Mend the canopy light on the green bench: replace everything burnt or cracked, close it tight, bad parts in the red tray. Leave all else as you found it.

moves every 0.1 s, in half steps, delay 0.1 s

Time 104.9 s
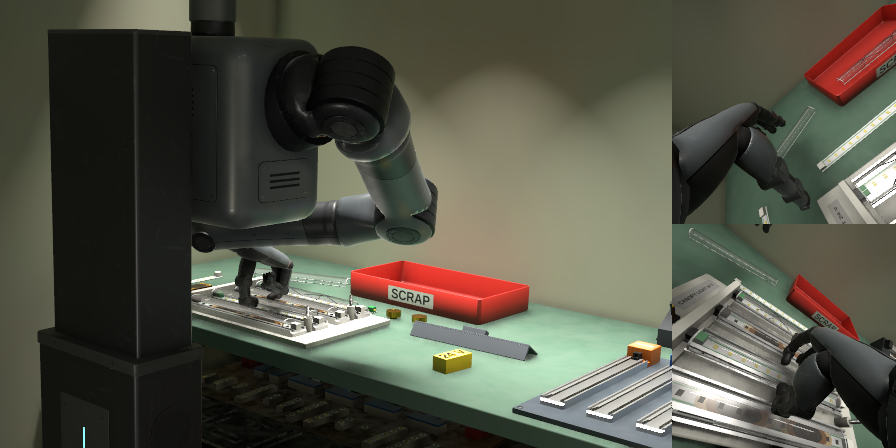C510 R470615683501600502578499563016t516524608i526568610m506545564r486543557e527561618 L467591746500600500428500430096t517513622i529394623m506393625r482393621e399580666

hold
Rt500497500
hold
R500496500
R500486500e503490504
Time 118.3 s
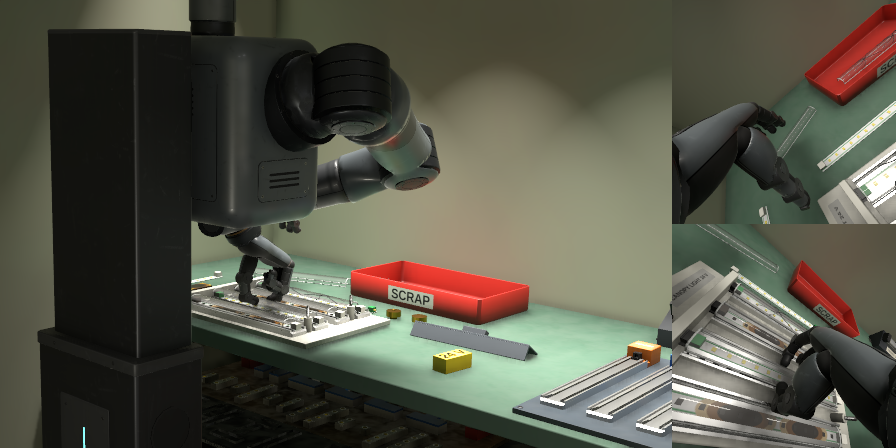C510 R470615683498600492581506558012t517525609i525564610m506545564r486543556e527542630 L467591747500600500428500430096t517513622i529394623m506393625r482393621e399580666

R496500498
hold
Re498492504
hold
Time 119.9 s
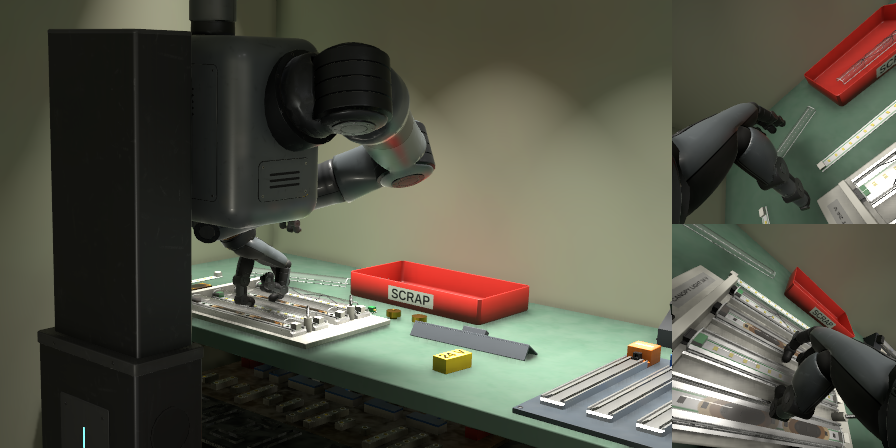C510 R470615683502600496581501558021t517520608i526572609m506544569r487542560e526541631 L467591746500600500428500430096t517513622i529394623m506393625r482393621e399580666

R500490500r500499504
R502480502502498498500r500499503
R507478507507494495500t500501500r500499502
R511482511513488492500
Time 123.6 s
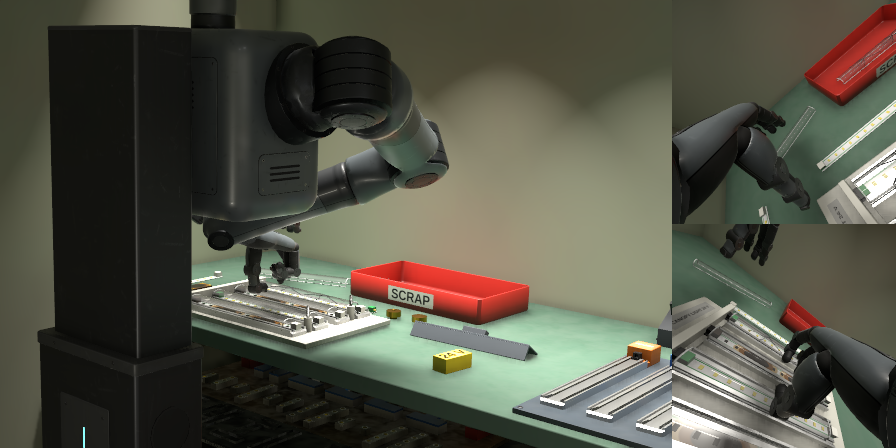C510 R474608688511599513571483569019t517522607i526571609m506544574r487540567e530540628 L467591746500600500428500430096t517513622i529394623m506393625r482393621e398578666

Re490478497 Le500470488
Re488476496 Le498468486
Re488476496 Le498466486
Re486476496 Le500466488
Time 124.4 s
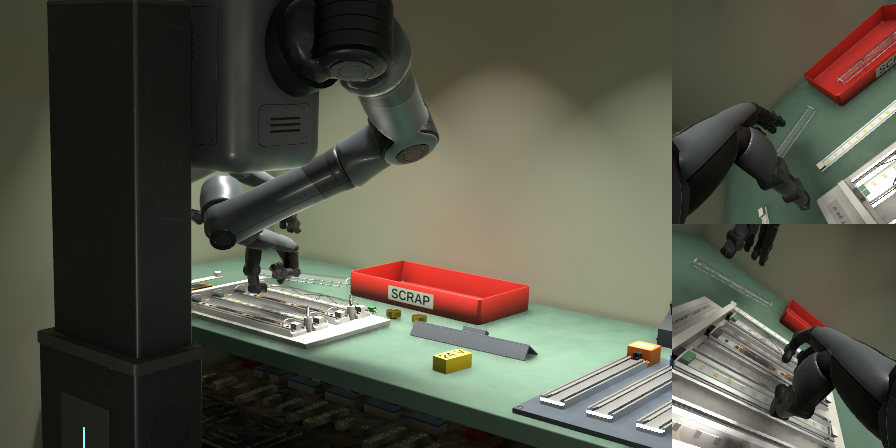C510 R474608688511599513571483569019t517522607i526571609m506544574r487540567e526531627 L467591746500600500428500431096t517513622i529394623m506393625r482393621e398565660

R500498498e494488497 L498498500e501482496
Re496494498 Le500490498
R498498500
hold
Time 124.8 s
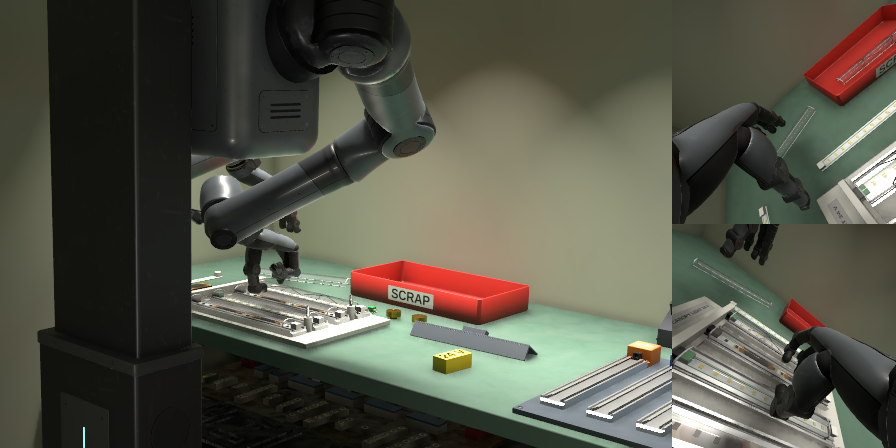C510 R474608688511599513571483568019t517522607i526571609m506544574r487540567e524528626 L467591746500600500428500431096t517513622i529394623m506393625r482393621e398561659

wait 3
Lm500509500r500502501
Lm500530495r502525501
Li500501500m500553475r505554485
Lm500552455r505560459
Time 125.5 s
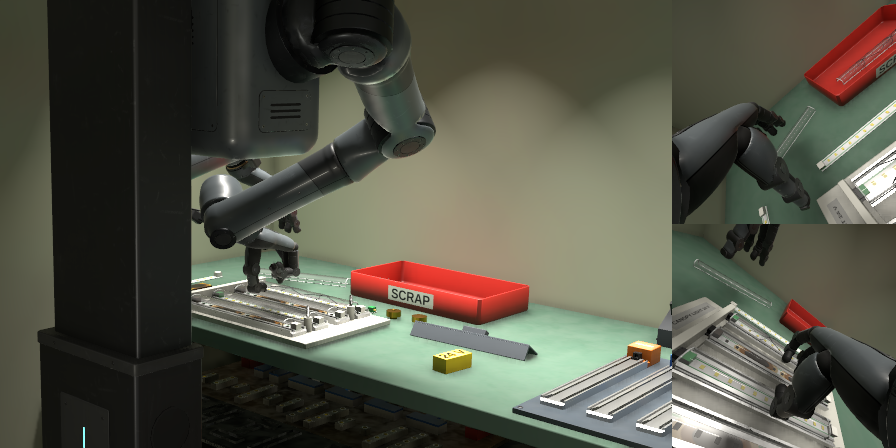C510 R474608688511599513571483569019t517522607i526571609m506544574r487540567e524528626 L467591746500600500428500431096t517513622i529394623m506405624r483399622e398561659

Lm500531457r502540447
hold
Lm500501492
Lm500501498r500500495
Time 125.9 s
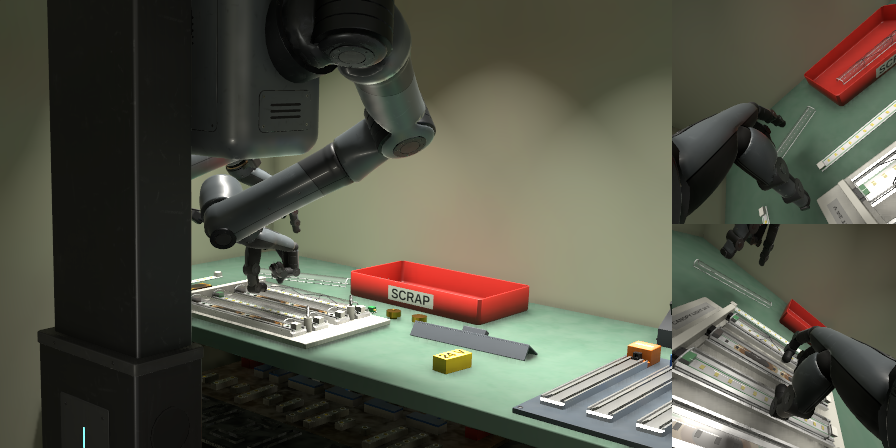C510 R474608688511599513571483569019t517522607i526571609m506544574r487540567e524528626 L467591746500600500428500431071t517513622i529395624m506456577r487460572e398561659

R500498500 Lt500497501i499508502
R500488500 Lt500492502i499514502
R504474497e515504492 Lt500489501i499515498
R515456490498498500500e536502486 Lt500489501i499511495
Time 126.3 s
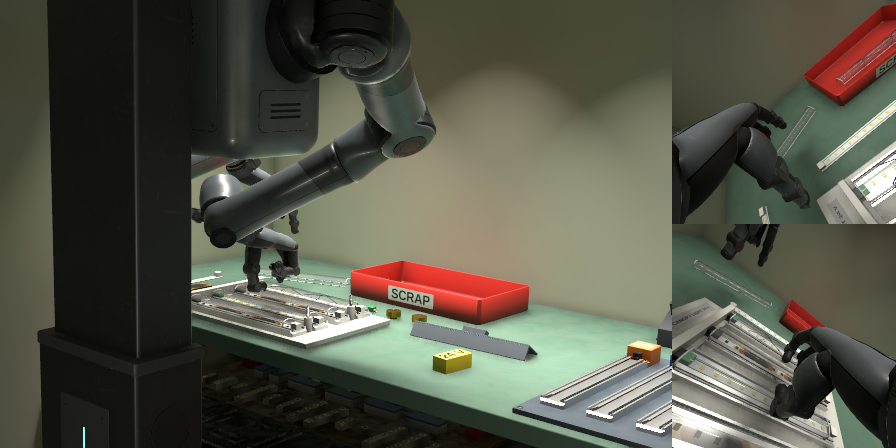C510 R474607688511599513571483569019t517522607i526571609m506544574r487540567e525528626 L467591746500600500428500431064t517510623i528402625m506456575r487460567e398561659

R531446482498492502500 L502500496500498500500t500490498i499510489
R555454467496486501500 L508500487500496500500t500489491i499512486
R577468451496480501500 L516504472500494500500t500488486i499511489
R590480441494476503500e609448450 L525508449498488500500t500489486i499509494
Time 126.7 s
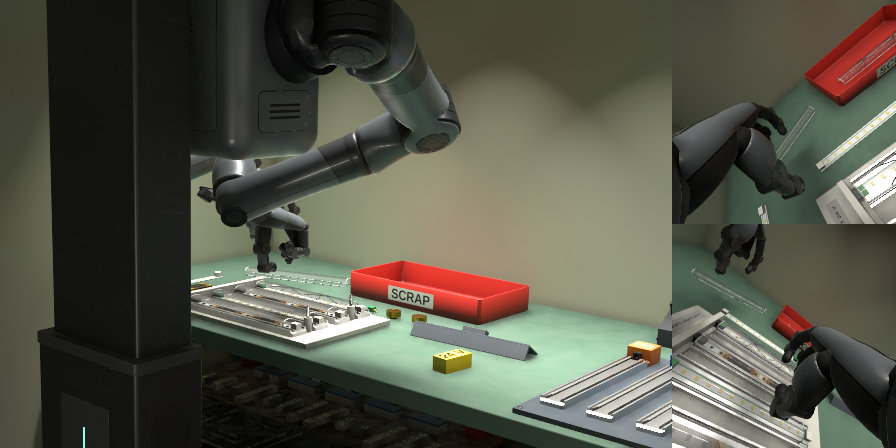C510 R480597684510599512567485573019t517522607i526571609m506544574r487540567e537525623 L467591745501600500429500429040t517495622i527420614m506456575r487460567e398561658

R597486436494474503500e609436437 L536510426498482500500t500489491i500502499
R599488434492474503500e602434424 L544512405498476498500t500497500i500504499r500500499
R599488434492474503500e594432411 L550516392498474498500t501487499i499514495m500500497r500500498
R599486436492472503500e581426402 L552516390498472498500t500497499i500501500m500499500r500499500e511512431
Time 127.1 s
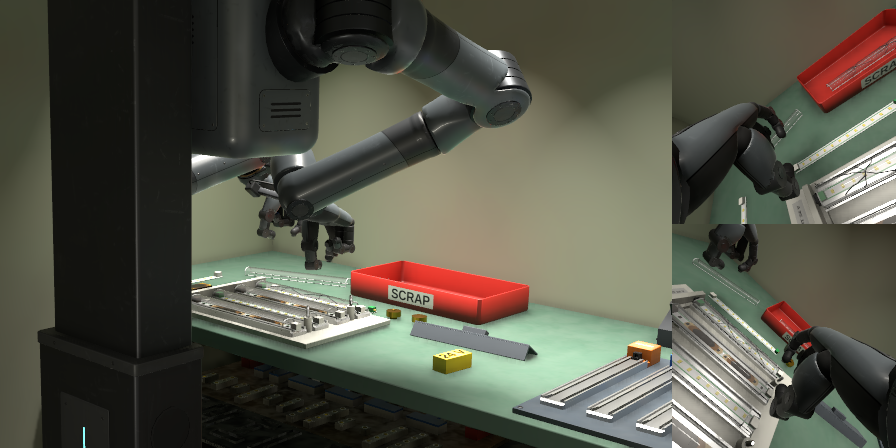C510 R500594671506599509552490585019t517522607i526571609m506544574r487540567e560513609 L475593731501600499439500421024t517482608i526427609m506456575r487460567e401565646

R599486436494474503500e568422392 L552518396498474500500t501489495i500507498m500500499r500500499e491500457
R599488438494474503500e553424384 L539530414498480500500t500503499i501493503m500500501r500500501e487498472
R594488440492474503500e537430382 L528538441498486498500m500500501e498500471
R584490446494478503500e522440392 L514540470498492498500e501502480
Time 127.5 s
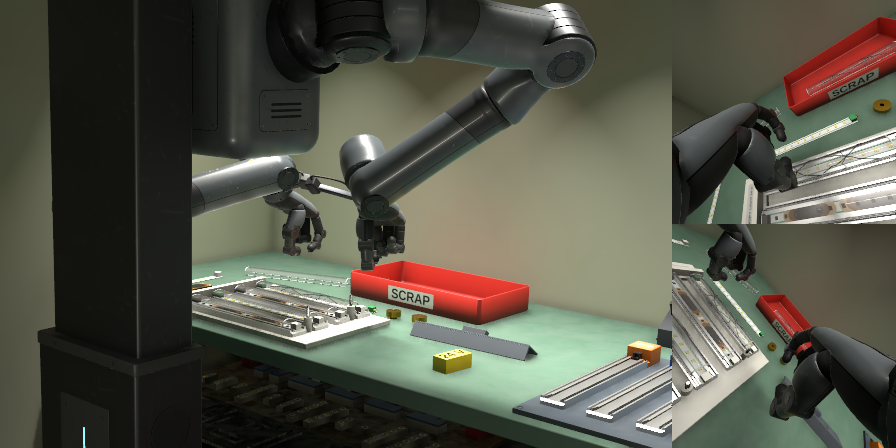C510 R521591656502600505534495594019t517522607i526571609m506544574r487540567e575497587 L485598709503600499454500411012t518474606i526434607m506456574r487460566e402566635

R568490456496482503500e509454410 L503530490
R548494470496488501500e502476436 L498518500
R528496483496492499500e501488460
R511500493
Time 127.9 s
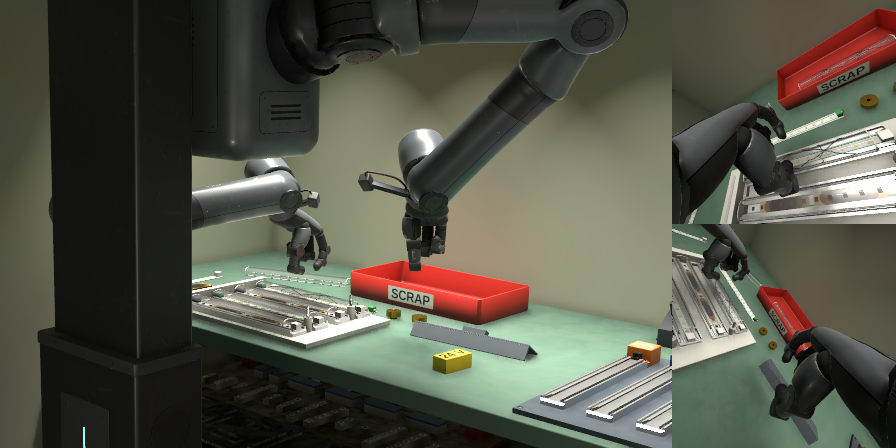C510 R536588647500600501521499598019t517522607i526571609m506544574r487540567e578487567 L487604705503600499457500410020t518479608i526429609m506456575r487460567e401567632

hold
hold
L500502500
L498510502500500502500
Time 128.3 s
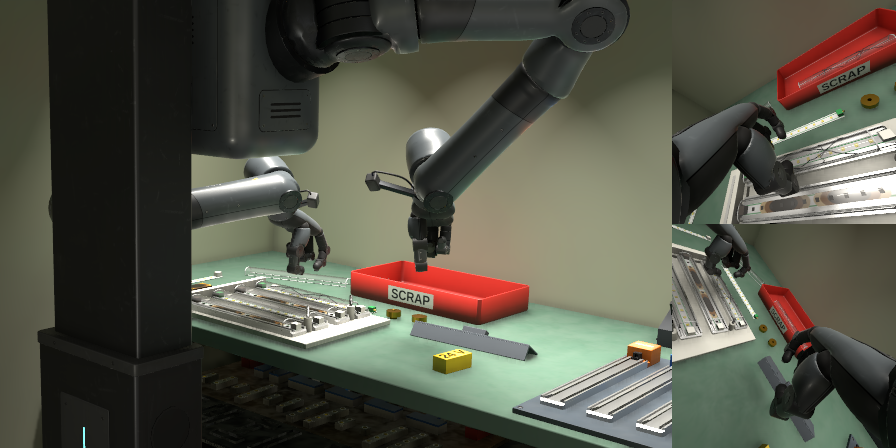C510 R538589646500600500519500598019t517522607i526571609m506544574r487540567e578487565 L487604705504600499457500410020t518479608i526429609m506456575r487460567e401566632

R500498500 L496520501498498502500
L496532503498498502500e493498509
L496540503e489498511
L496538501e493500505
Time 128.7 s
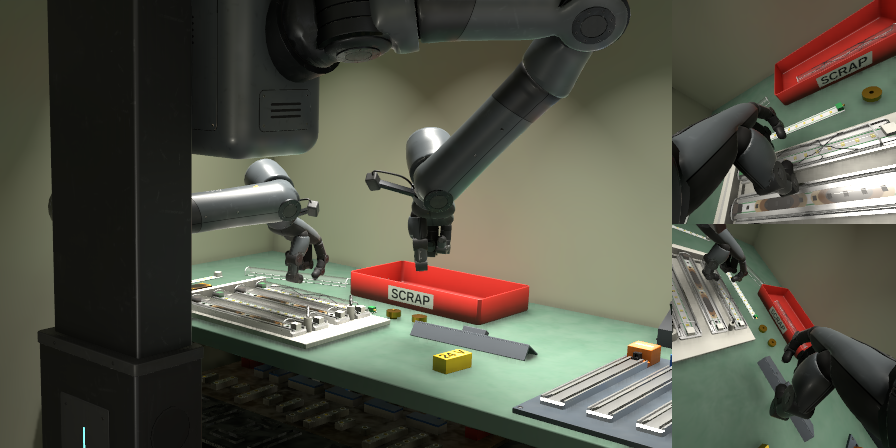C510 R538588646500600500519500598019t517522607i526571609m506544574r487540567e578487565 L486610706502600498458499409020t518479608i526429609m506456575r487460567e401566632

L498532500e498500500
L498526500500498500500
L498520500
L498514498
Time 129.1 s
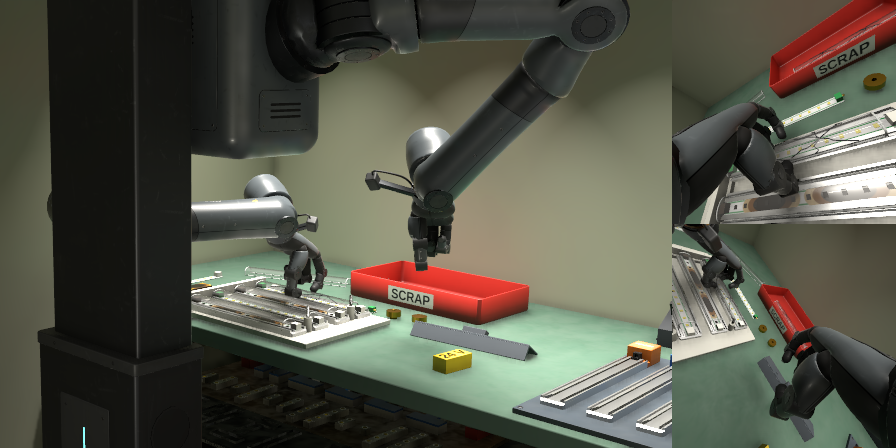C510 R538588646500600500519500598019t517522607i526571609m506544574r487540567e578487565 L486615706502600497459499409021t517479608i526429609m506456575r487460567e400566633

hold
hold
Lt500497500i500503500
L498512498502500500500t500495500i499505500
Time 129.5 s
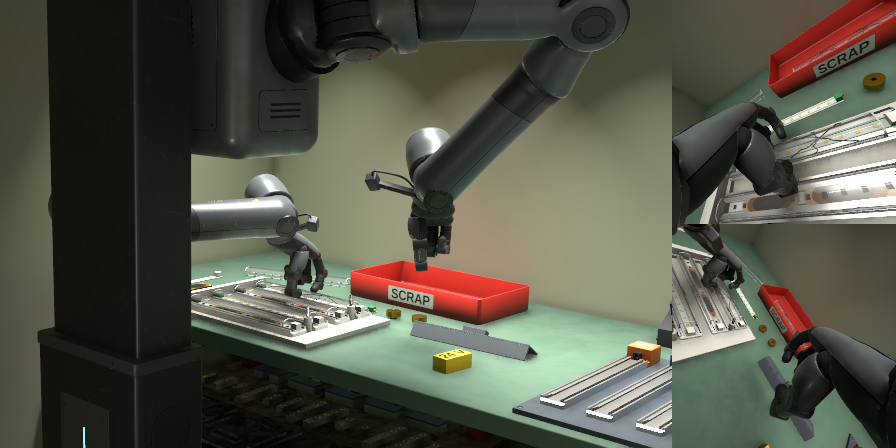C510 R538588646500600500519500598019t517522607i526571609m506544574r487540567e578487565 L486615706502600496459498409021t517479608i526429609m506456575r487460567e401566633

hold
L498512500i500505500
Lt501495500i500505500
Li500505500
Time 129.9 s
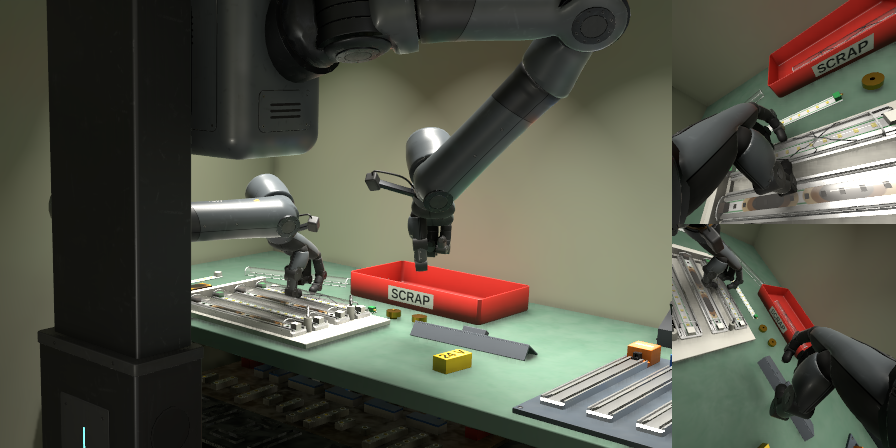C510 R538588645500600500519500598019t517522607i526571609m506544574r487540567e578487565 L486616706501600496459497409017t516478608i526434609m506456575r487460567e401566633

Lt501495499i500500499
Lt501495499i500499499
Lt501495499
Lt500495500
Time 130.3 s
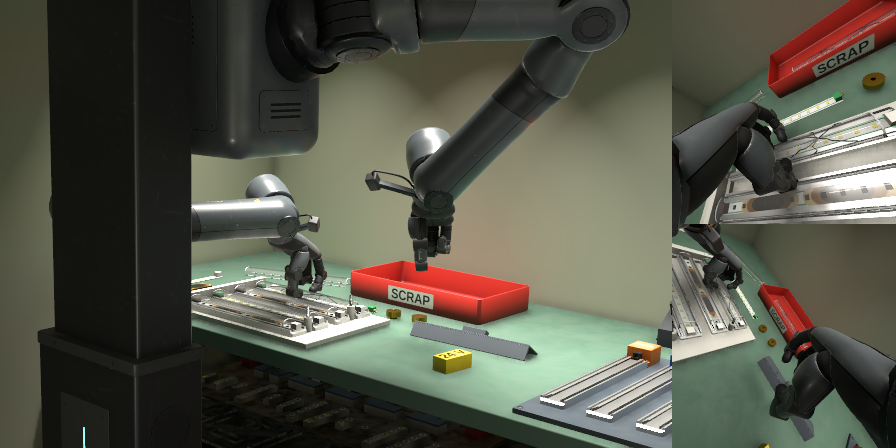C510 R538588645500600500519500598019t517522607i526571609m506544574r487540567e578487565 L486616706501600497459497409013t517475608i526435609m506456575r487460567e401566633

Lt501496499i500504499m500500499
Lt501490496i499511495m500500497r500500497
Lt503483493i499517492
Lt503480492i499518491m500500497r500500497
Li499518490m500500497r500500497
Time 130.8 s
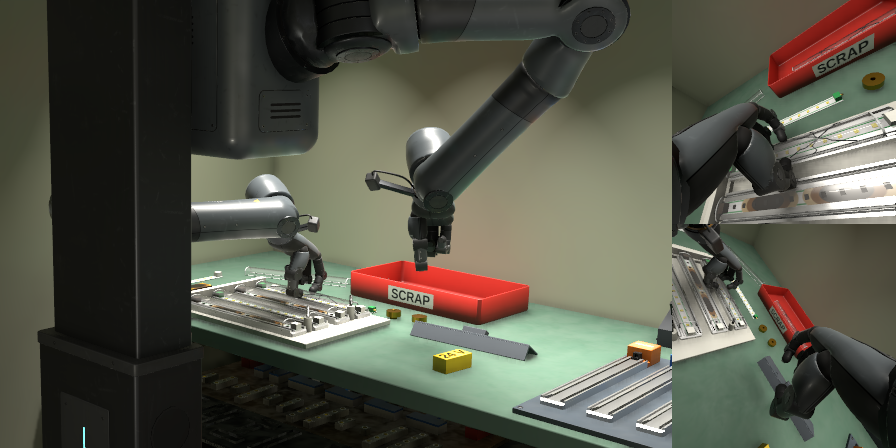C510 R538588645500600500519500598019t517522607i526571609m506544574r487540567e578487565 L486616706502600497459498409013t517475608i526435609m506456573r487460565e401566633

Lm500500497r500500497
Lt503480491m500500497r500500497
L496506499m500500497r500500497
L496502499
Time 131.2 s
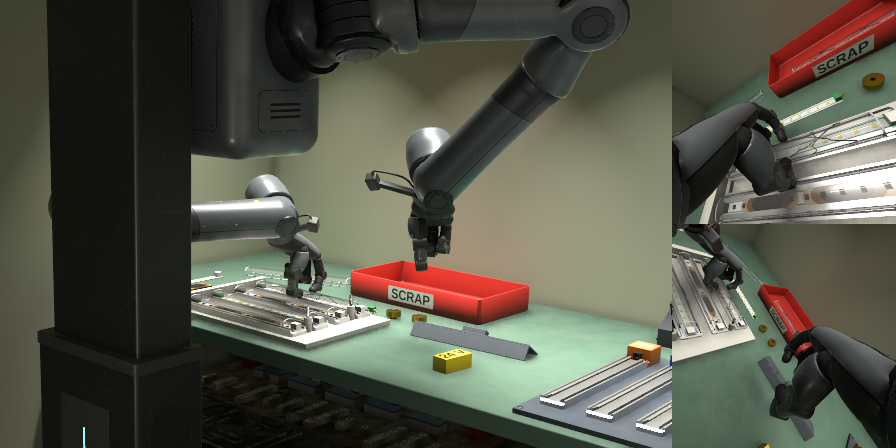C510 R538588645500600500519500598019t517522607i526571609m506544574r487540567e578487565 L486616706502600497459498409013t517474608i526435609m506456569r487460561e401566633

L498494502m500500497r500499497
L496484499
L498476500m500500497
L498468502i498519489m500499498r500499499
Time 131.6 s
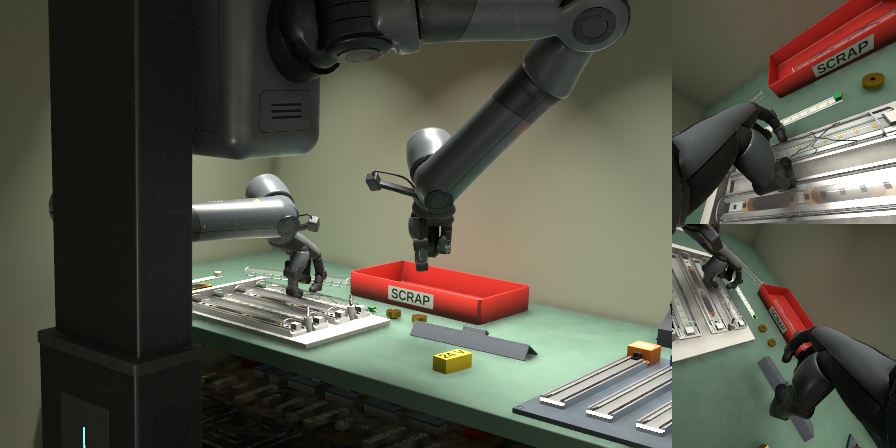C510 R538588646500600500519500598019t517522607i526571609m506544574r487540567e578487565 L486615706501600497459497409012t517474609i526434610m506456566r487459558e401566633

L498462500t504483492i499518490m500499498
L500460500t503485493i499516491r500499499
L502464502t502489495i499512494m500500499r500499499
L502474502t501491496i499510495r500499499
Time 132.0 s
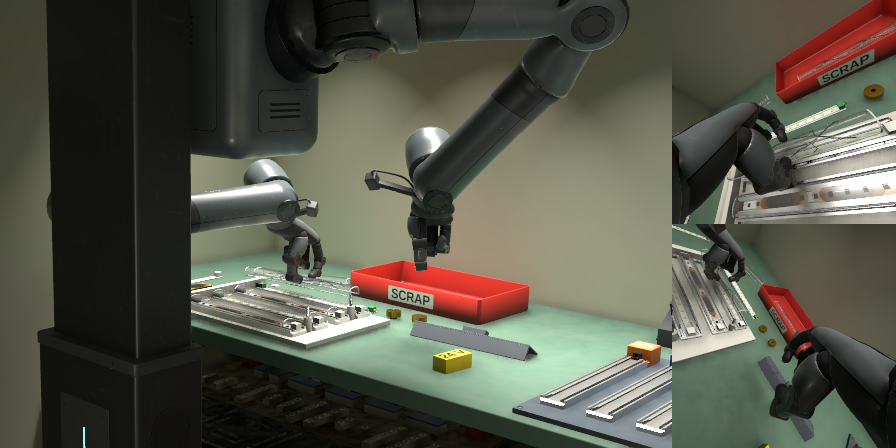C510 R537588646500600500519500598019t517522607i526571609m506544574r487540567e578487565 L485607706502600497459498409012t517474609i526435610m506455563r487458557e400566633

L500484500
hold
hold
hold
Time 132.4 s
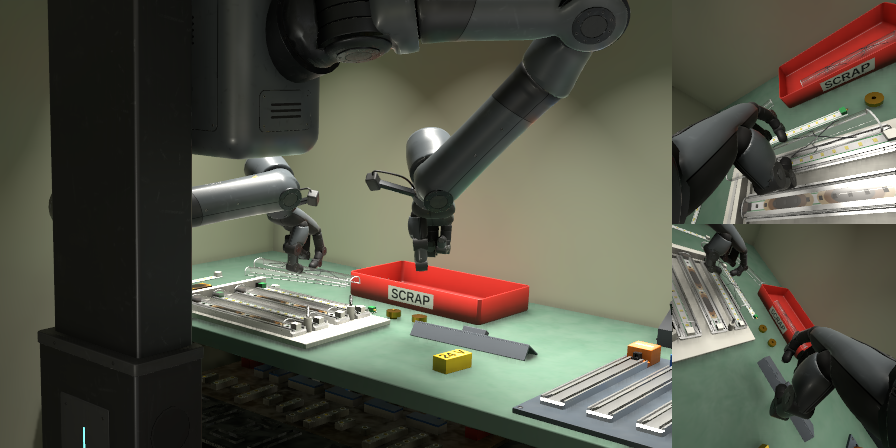C510 R538588646500600500519500598019t517522607i526571609m506544574r487540567e578487565 L486604706502600497459498409013t517474608i526435610m506455563r486457556e401566634

hold
L511500505t501492497i500508496
L525500511502502498500t501493497
L548498518502502496500t501494497i500507496
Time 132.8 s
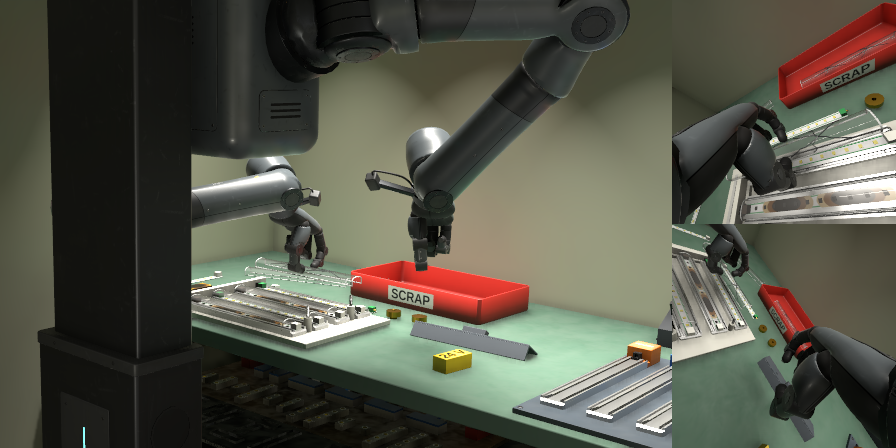C510 R538588646500600500519500598019t517522607i526571609m506544574r487540567e578487565 L487604707502600498459499409013t517474609i526435610m506455563r486457556e402567634

L567498527505502495500i500506497e540504548
L590498538505504493500e547498573
L601500545507504493500t500494498e561496572
L609498546507504493500t500493497i499507497e569490571
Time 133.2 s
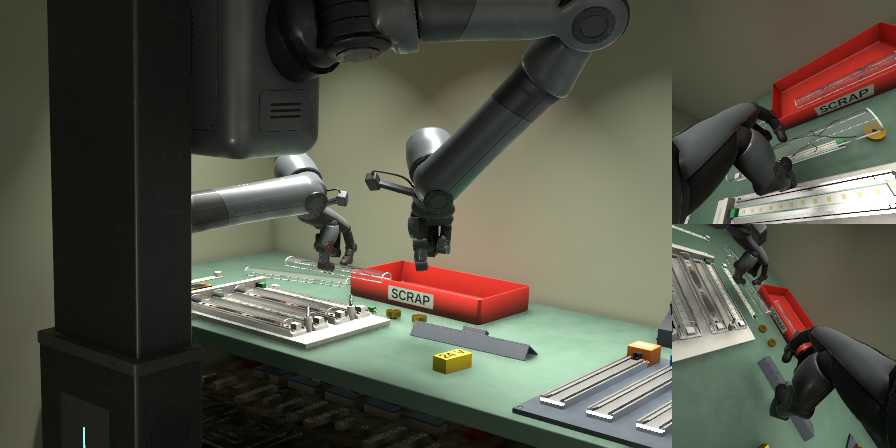C510 R538588646500600500519500598019t517522607i526571609m506544574r487540567e578487565 L503603713506600501457503410013t517474608i526435609m506455563r486457556e410567644

L611498545507504491500e571482574
L609496544507504491500t501492497i499508496e571474572
L607496544507504491500t501491497i499509496e574466568
R500500500 L607498544507506491500t501490496i499510495e579458563
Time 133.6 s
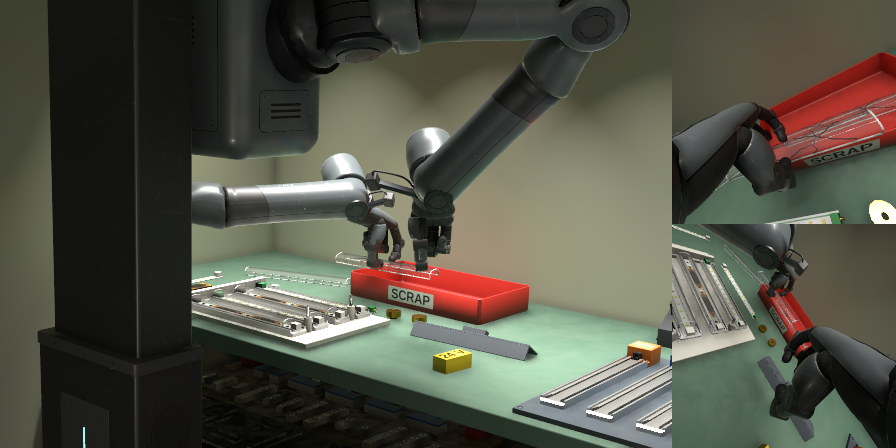C510 R538588646500600500519500598019t517522607i526571609m506544574r487540567e578487565 L527603724511599506454510412013t517474608i526435609m506455563r486457556e426563660

L606502542505504491500e581452559
L584520533505504493500e569454545
L559540526505502495500e557464525
L528552514e540480503
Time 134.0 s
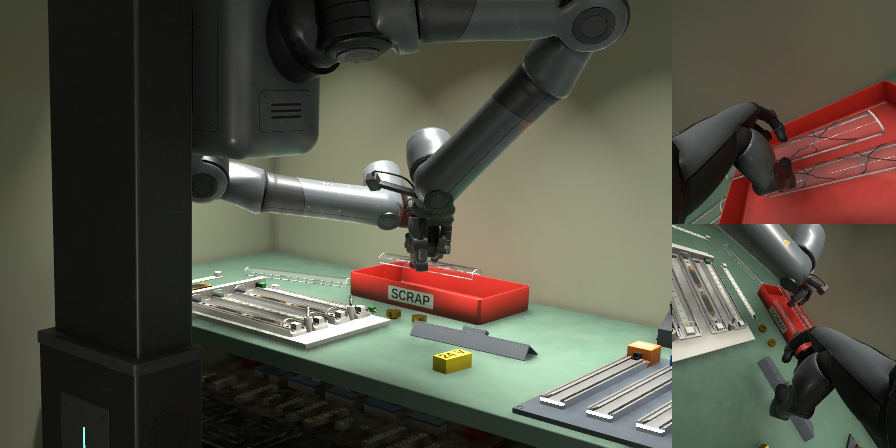C510 R538588646500600500519500598019t517522607i526571609m506544574r487540567e578487565 L547605732516598510453516414013t516474608i526435609m506455563r486457556e442554672

L508554503
L499544496
L498532498t501492497i499508496
L500516498t501495498i499506497
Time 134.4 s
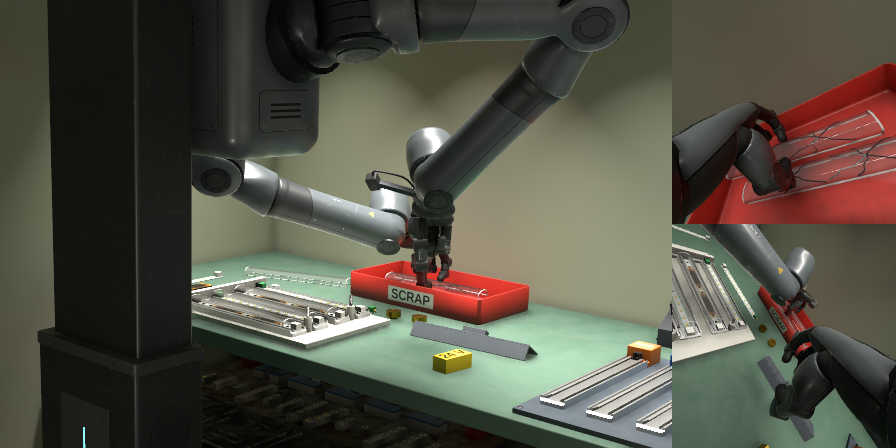C510 R538588646500600500519500598019t517522607i526571609m506544574r487540567e578487565 L550615733517598510453517414013t516474608i526435609m506455563r486457556e449551672

Lt501496498i500505498m500500501r500500501
Lt501495498
Lt501494498i499507497
Lt501495498i500506497
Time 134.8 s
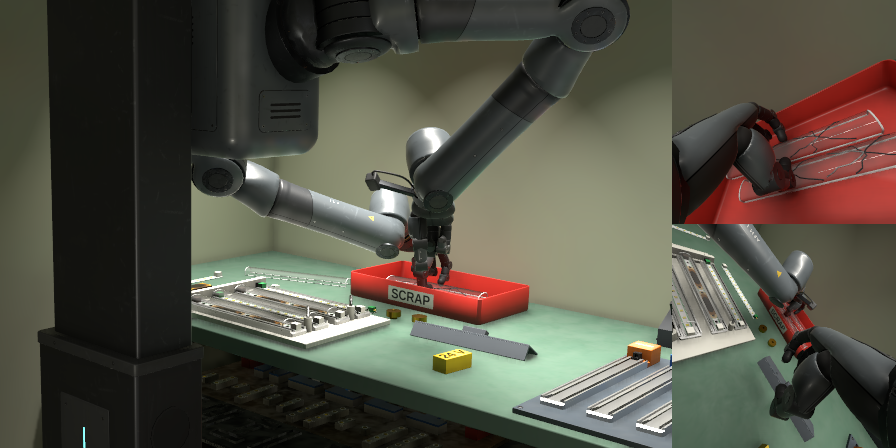C510 R538588646500600500519500598019t517522607i526571609m506544574r487540567e578487565 L550616733517598510453517414013t516474608i526435609m506455564r486457557e450551671

Lt500498499i500502499
Lt500501500i500499500
Lt500502500i500499500
Lt500503500i500498500
Lt500504501i500497500
